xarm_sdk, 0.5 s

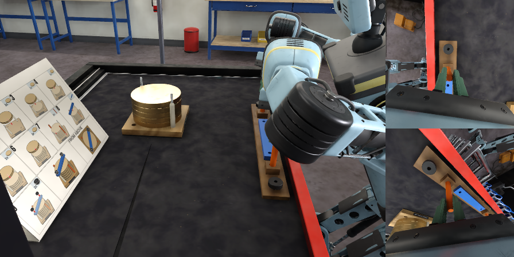R 368 -112 112, 15 35 -92, -92 39 0, 15. L 321 214 119, 2 25 -97, 100 -6 0, 15. Base. Camera 353 901 528, 23 -83 -50, -97 -26 -1
right.set_servo_cartesian([368.1, -111.8, 111.8, 180.0, 22.5, -112.7])
right.set_gripper_position(119)
left.set_servo_cartesian([321.3, 214.3, 119.2, 179.7, -14.8, 86.8])
left.set_gripper_position(119)
base.move(0.0, 0.0, 0.0)

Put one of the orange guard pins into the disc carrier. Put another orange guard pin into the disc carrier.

right.set_servo_cartesian([368.0, -111.9, 123.1, 180.0, 22.5, -112.7])
right.set_gripper_position(1)
left.set_servo_cartesian([321.4, 214.4, 130.5, 179.9, -14.8, 86.7])
left.set_gripper_position(0)
base.move(0.0, 0.2, 0.0)
